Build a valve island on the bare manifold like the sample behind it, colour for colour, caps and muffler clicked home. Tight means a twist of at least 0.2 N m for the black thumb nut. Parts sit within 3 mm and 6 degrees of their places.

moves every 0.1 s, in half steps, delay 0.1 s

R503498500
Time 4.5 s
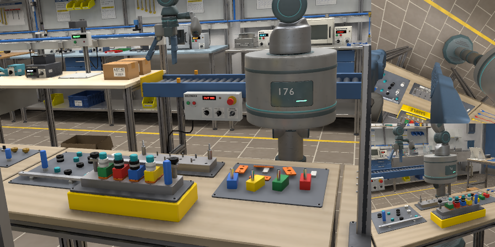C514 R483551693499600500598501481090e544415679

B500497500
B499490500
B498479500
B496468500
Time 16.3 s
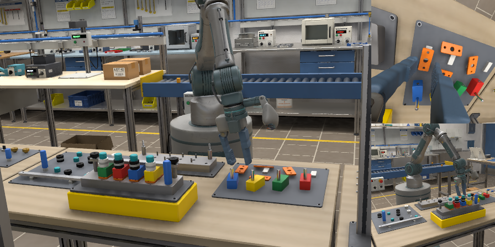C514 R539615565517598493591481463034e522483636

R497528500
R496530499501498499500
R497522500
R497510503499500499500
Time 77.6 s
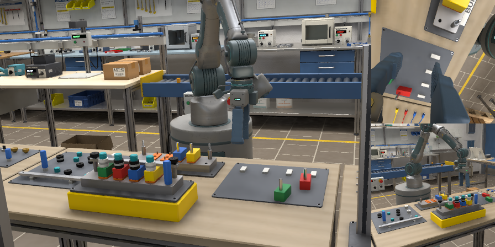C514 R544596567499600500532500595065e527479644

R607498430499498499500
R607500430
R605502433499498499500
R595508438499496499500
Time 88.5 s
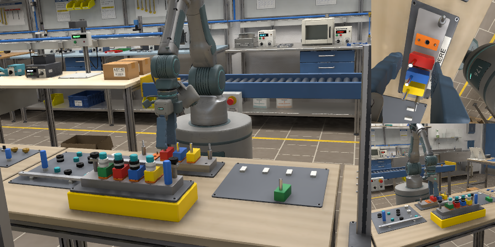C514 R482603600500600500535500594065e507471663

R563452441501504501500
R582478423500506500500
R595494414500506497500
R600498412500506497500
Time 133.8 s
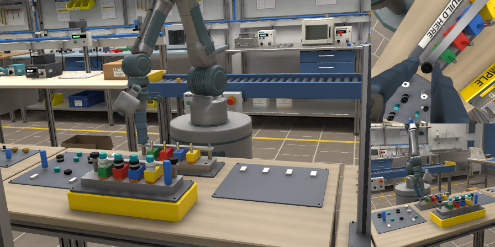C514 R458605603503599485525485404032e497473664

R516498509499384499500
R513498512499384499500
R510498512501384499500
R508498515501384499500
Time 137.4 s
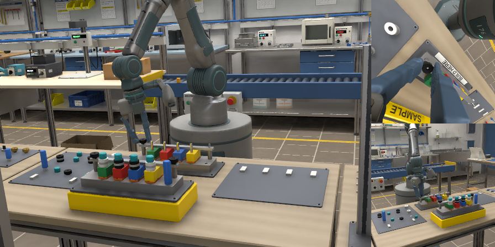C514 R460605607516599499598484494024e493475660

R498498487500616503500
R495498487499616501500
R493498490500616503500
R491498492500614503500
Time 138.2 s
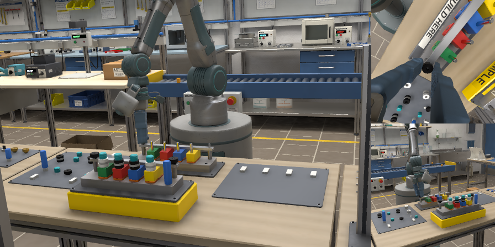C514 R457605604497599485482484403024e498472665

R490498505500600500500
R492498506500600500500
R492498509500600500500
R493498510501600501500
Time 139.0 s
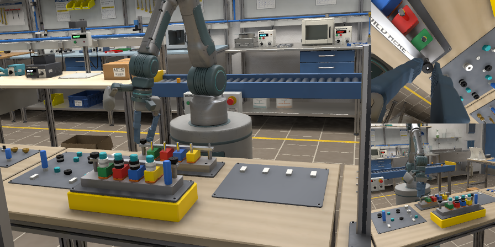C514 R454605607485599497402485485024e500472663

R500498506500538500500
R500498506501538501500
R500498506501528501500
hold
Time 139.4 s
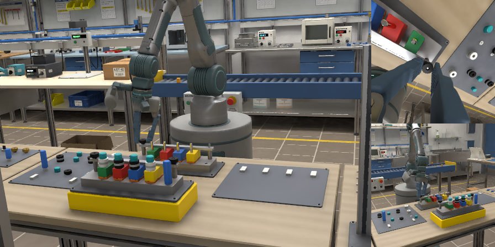C514 R454605607485599502402485510024e499473662

hold
R501498501500500500510
R501498501500500500508
hold
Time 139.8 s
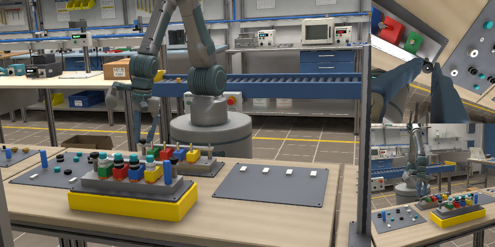C514 R454605607485599502402485511030e499473662

hold
R501498501
R500498500500488500500
R500498497500468500500
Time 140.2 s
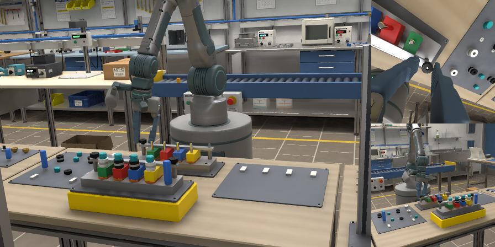C514 R454605607485599502401485508032e499473662

R500498494500440500500
R502496491500412500500
R505496488497398500500
R509498490499396499500
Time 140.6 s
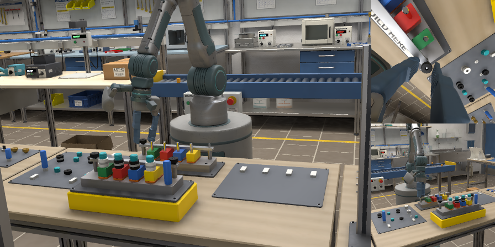C514 R454605605486599493413485452032e500472664

R511498491500398500500
R512498492500398500500
R514496497499398499500
R514496499499396499500
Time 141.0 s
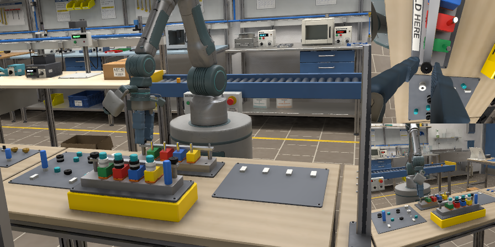C514 R456605603495599486469485406032e499472665

R514498499499396499500
R516498504499392499500
R516498506499386499500
R515498511500384500500
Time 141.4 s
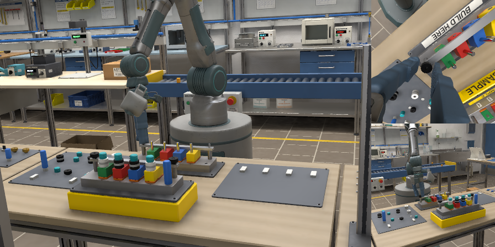C514 R459605604507599486546484413032e496473664

R513498512500384500500
R512498514501384499500
R508498515501384499500
R504498517500384497500
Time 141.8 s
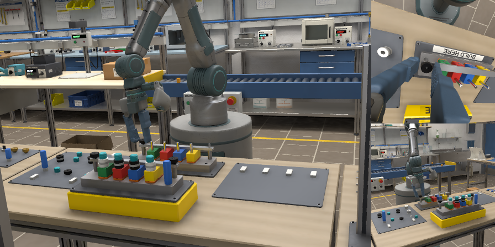C514 R461605606515599497596485478032e494474661

R501496517500384497500
R498498517500384500500
R495498514500384500500
R493498513500384500500
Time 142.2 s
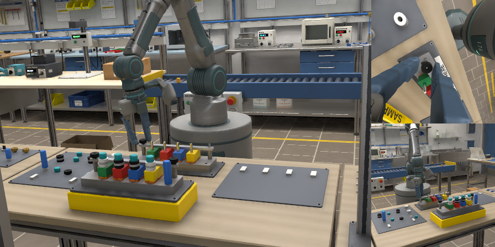C514 R460605609512599509579485559032e493475658

R489498512500384500500
R489498509500384500500
R487496505501386501500
R487496502501386501500
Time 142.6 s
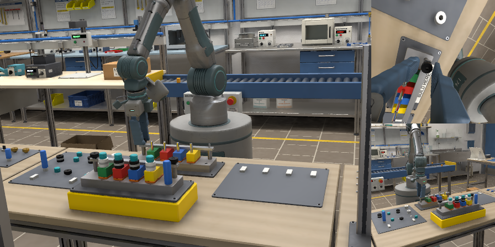C514 R457605611501599515506485599032e495475657

R487498496500386500500
R493498496500418500500
R499498499500464500500
hold
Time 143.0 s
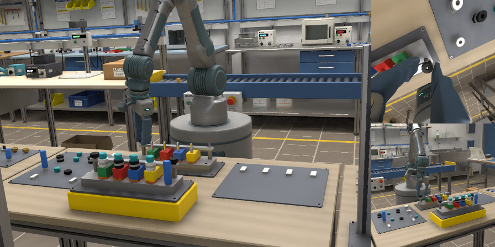C514 R455605610493599514451485586032e497475658

hold
R501498501499502501481
hold
hold
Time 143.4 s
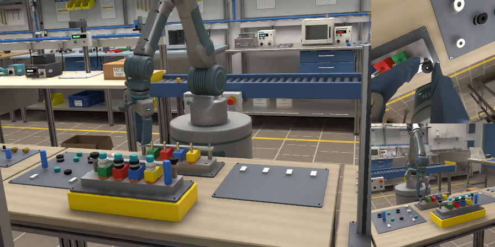C514 R455605610492599513451485586025e497474658

hold
R501496501500500500500
R503496503500514500500
R504496504500534500500
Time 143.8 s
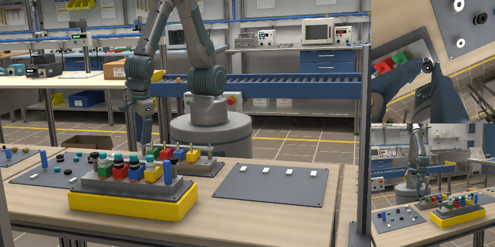C514 R456605610493599514454484588024e497475658

R507496504500564500500
R513496504500594500500
R514496502500612500500
R515496498500616500500
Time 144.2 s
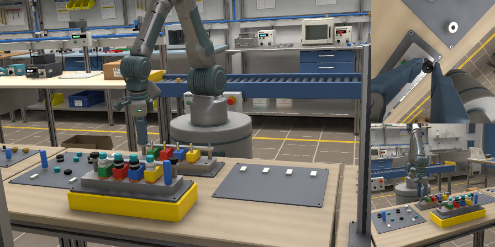C514 R458605610503599515515484598024e495475657

R514498497500616500500
R514498494500616503500
R511498491500616503500
R509498490499616501500
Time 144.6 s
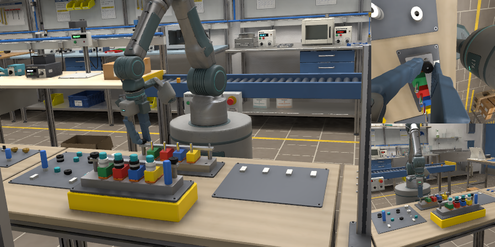C514 R460605609513599509584484552024e493476658

R507498487499616501500
R504498487499616501500
R501498487499614501500
R498498487499614501500
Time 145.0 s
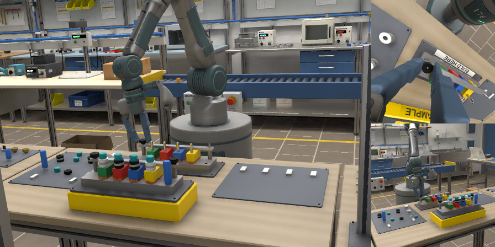C514 R460605606515599495594484471024e493474661

R494498489500616503500
R493498490501616501500
R491498492501616501500
R488498495500614503500
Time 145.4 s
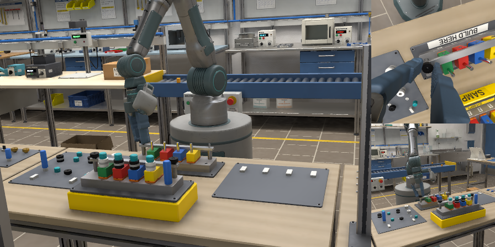C514 R458605604507599486539484409024e496473664

R489498498500610503500
R489498500500604503500
R490498502501602501500
R490498505501600501500
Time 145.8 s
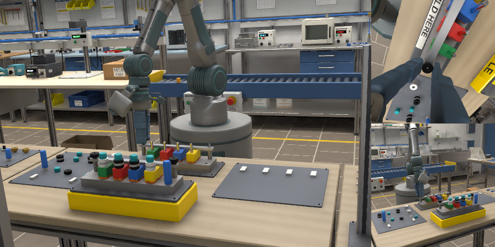C514 R456605604494599486463484409024e499472665

R492496506500600500500
R492496509500600500500
R493496510501602501500
R496496513501606501500
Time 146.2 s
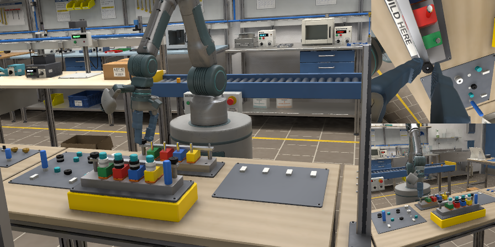C514 R454605606486599493410485459024e500472664

R499496513501608501500
R499496510500576503500
R502496504499532501500
hold
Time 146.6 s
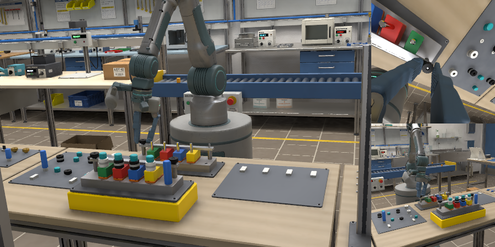C514 R454605608485599501402485511024e499473662

R500496500
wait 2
R500496500501498501510
R500496500501498501508
R500496500500500500500
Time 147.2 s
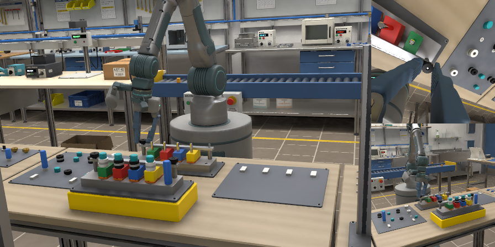C514 R454605607484599502402484511027e499473662

hold
R501498501500492500500
R500498500500474500500
R500498497500450500500
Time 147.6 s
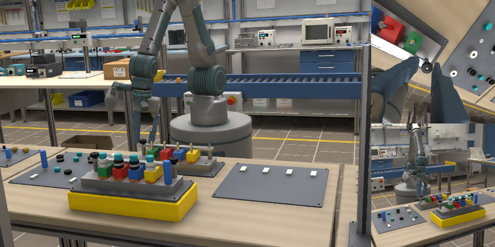C514 R453605607485599500401485503032e499473662

R502498491500420500500
R505498488500400500500
R507498490500396500500
R510498493499398499500
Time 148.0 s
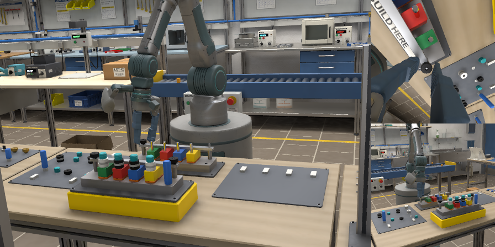C514 R454605605487599491420485441032e499472664

R512496492499398499500
R513496495499398499500
R514498497499398499500
R515498498499396499500
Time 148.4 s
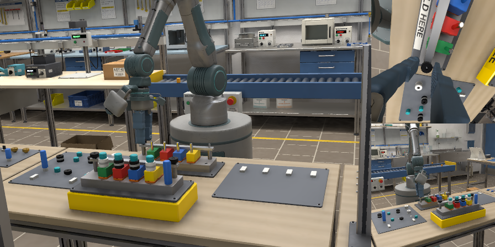C514 R456605603497599485482485403032e498472665

R517498502500392500500
R516498506500388500500
R516498509499384499500
R513498512499384499500
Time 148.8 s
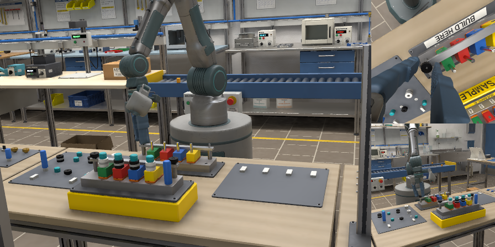C514 R459605604509599488559485421032e496473663

R512498514500384497500
R508496515501384499500
R505498515500384500500
R504498517500384500500
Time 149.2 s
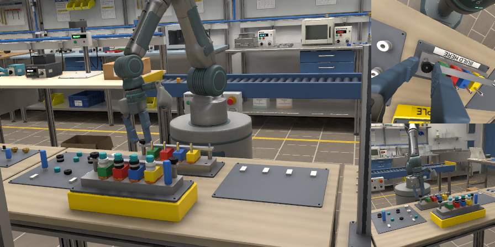C514 R461605607515599499599485493032e494475660

R499498518501384499500
R496498516501384499500
R492498512500384500500
R489496512500384500500
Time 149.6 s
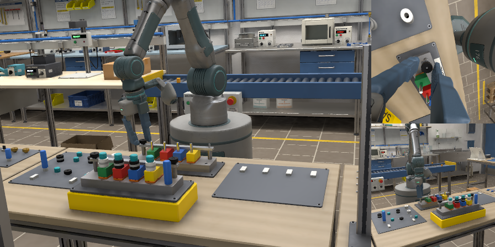C514 R460605610511599511569485571032e494475658

R488496510500384500500
R488498508500384500500
R487498502500386500500
R489498498501386501500
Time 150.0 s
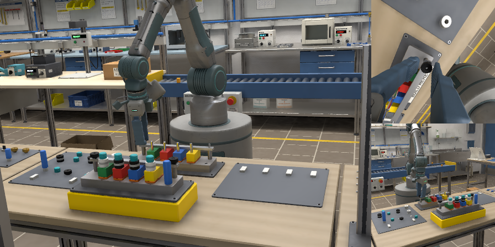C514 R457605611499599515491485599032e496475658

R491498495501406501500
R497498497500450500500
hold
hold
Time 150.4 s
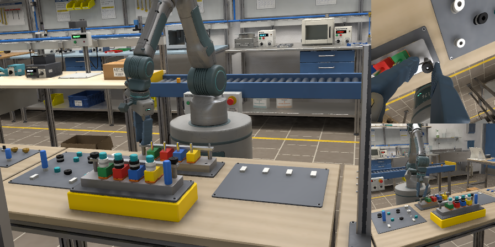C514 R455605610493599514450485585032e497475658

R501496501500502500481
hold
hold
hold
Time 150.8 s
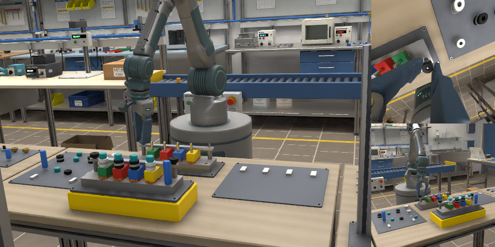C514 R455605610493599514451484586024e497475658

R500498503499502501500
R503498503499518501500
R506498505500538500500
R509498505500570500500
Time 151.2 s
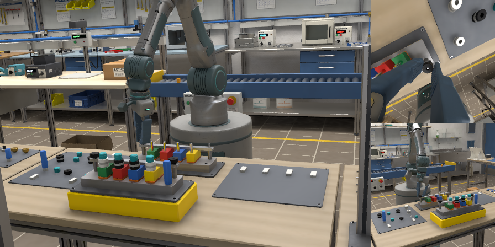C514 R456605610494599515463484592023e497475658

R513498504500598500500
R516498501500612500500
R517498499500616500500
R515498495500616500500
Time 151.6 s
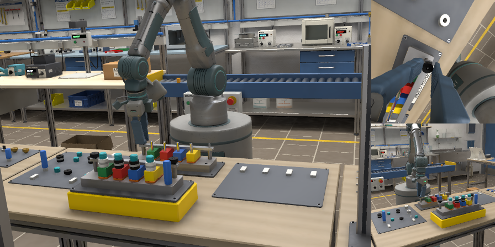C514 R458605610506599514539484591023e494476657

R514498494500614500500
R511498491499614501500
R511498488500614503500
R507498487501614501500
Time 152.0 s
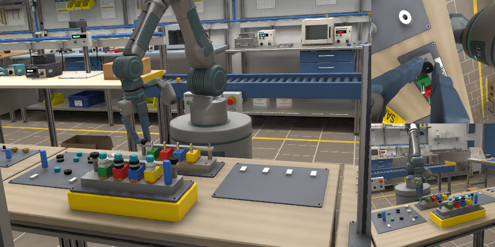C514 R460605608515599505594484530023e493475659

R505498486499614501500
R502498486499616501500
R498498487499616501500
R495498487499614501500
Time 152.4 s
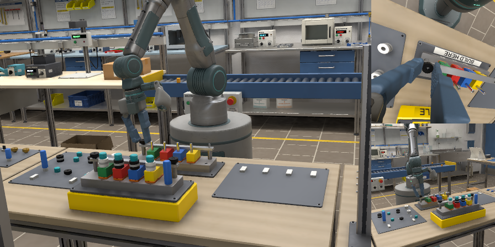C514 R460605605514599492584484449023e494474662

R493498490500614503500
R491498492500614503500
R490498493500610503500
R493498496500586503500
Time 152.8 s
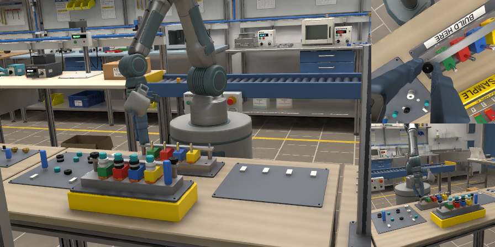C514 R458605604504599485518484403023e497473664

R494498497500558503500
R496498499500542503500
R496498499499538501500
R496498499500538500500
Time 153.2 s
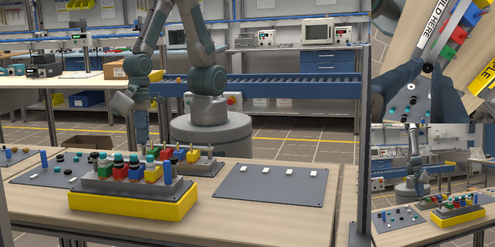C514 R457605604497599484481484403023e498472665

R496498499500538500500
R497498500500538503500
R497498500500538503500
R497498500499528501500
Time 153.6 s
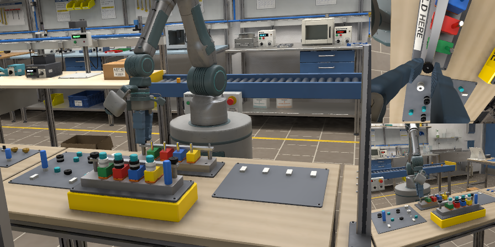C514 R456605604493599486454485412023e499472665

R499498499499518501500
R499498499499514501500
R499498499500512500500
R499498499500512500500
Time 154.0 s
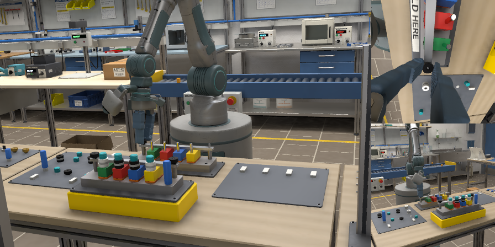C514 R455605605492599487444485419022e499472665

R499498499500512503500
R499498499500514503500
R499498499499514501500
R501498501500498500500
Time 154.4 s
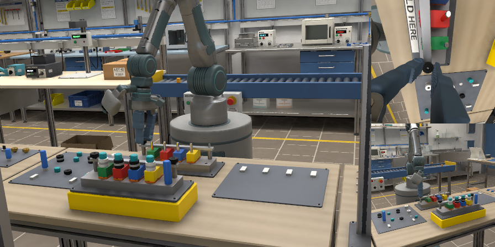C514 R455605605490599488436485424022e499472665

hold
hold
hold
hold
R501498501500508500500
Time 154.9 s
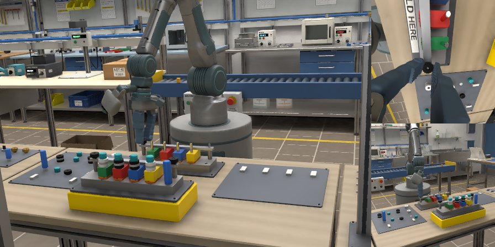C514 R455605605490599488438485423022e499472665

R500498503500516500500
R500498503500514500500
hold
hold
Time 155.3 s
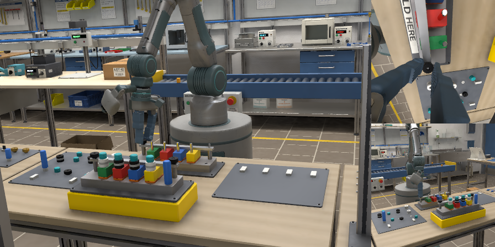C514 R455605605490599489433485427022e499472665

hold
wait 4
R500498503500510500500
R499498504500516500500
hold
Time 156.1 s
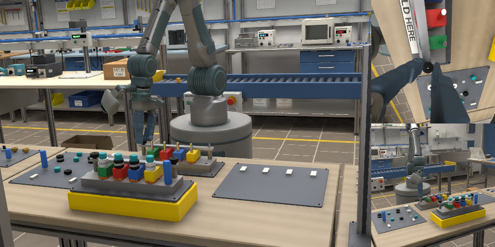C514 R455605605489599489430485430022e500472665

R500498503500506500500
hold
hold
R500498503500502500510
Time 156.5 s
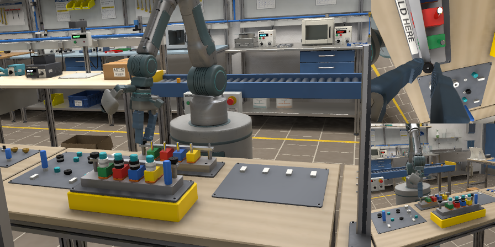C514 R455605605489599490428485432022e500472665

R500498503500502500509
hold
hold
R501496501
R500478500
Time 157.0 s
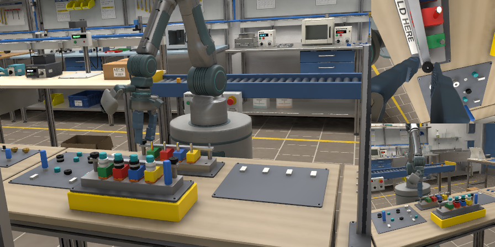C514 R455605605489599490428485433031e500472665

R494460497500496500500
R476462491499480501500
R458480486500460500500
R448498482500438500500
